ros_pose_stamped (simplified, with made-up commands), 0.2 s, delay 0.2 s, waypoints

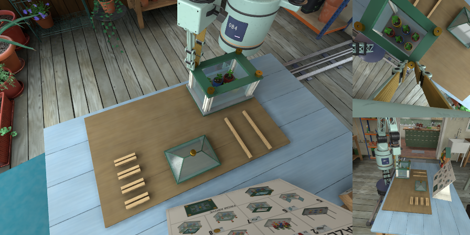R 643 79 179, 0 0 -100, 100 6 0, 26. Base. Camera 1099 393 680, -37 -34 -86, -66 75 -1
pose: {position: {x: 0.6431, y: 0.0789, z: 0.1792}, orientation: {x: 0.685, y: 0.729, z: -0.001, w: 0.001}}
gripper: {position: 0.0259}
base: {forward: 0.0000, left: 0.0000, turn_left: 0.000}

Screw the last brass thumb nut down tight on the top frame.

pose: {position: {x: 0.6413, y: 0.0796, z: 0.1802}, orientation: {x: 0.888, y: 0.459, z: 0.002, w: 0.000}}
gripper: {position: 0.0199}
base: {forward: 0.0002, left: -0.0001, turn_left: 0.000}
